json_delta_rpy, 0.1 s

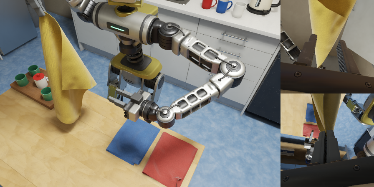R 406 -72 1377, -13 23 -97, -86 -50 0, 2. L 378 168 1101, 0 -100 -3, 100 0 0, 36. Base. Camera 807 524 1691, -60 -35 -72, -51 86 1

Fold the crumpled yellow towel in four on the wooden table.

{"right": {"grip": 0.00}}
